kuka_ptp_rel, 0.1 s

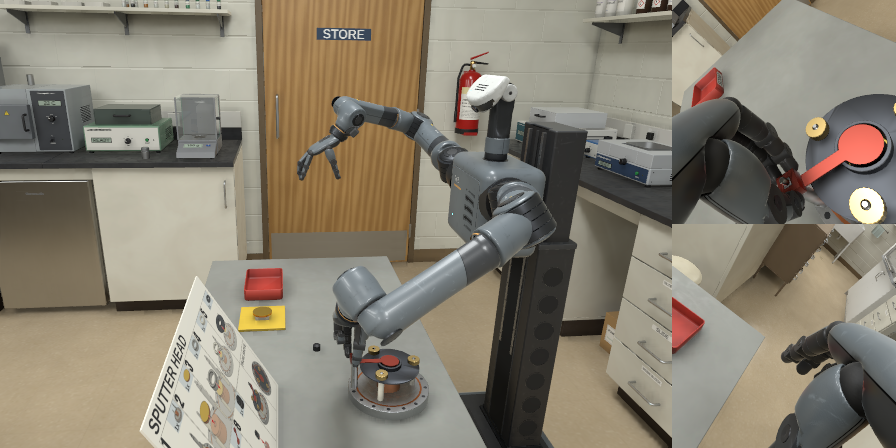R joints 72 101 -50 111 -88 71 -147, 521 -273 290, 0 -1 -100, 100 0 0, 96, tips 17 -13 122, 29 106 123, 6 107 125, -18 107 121. L joints 78 91 -108 65 -26 81 61, 501 468 98, 1 0 -100, -1 100 0, 15, tips 17 -30 123, 25 -62 125, 6 -62 124, -13 -40 65. Torso joints 557. Base. Camera 636 1342 681, -10 -94 -33, -99 10 2

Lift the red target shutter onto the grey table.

L: PTP_REL {A1 0.20, A2 0.10, A3 0.10, A4 0.09, A5 -0.15, A6 0.14, A7 0.23}
L: GRIP(0.3)
L: SET_ring({ring_x 0.0, ring_y -0.1, ring_z -1.7})
